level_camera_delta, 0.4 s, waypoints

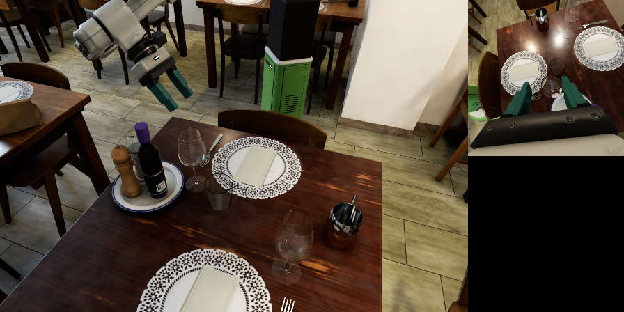R -140 395 654, 58 77 -27, -42 0 -91, 60. Camera 694, 0 67 74, 100 1 0

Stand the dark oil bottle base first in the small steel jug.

R381503465477540467500
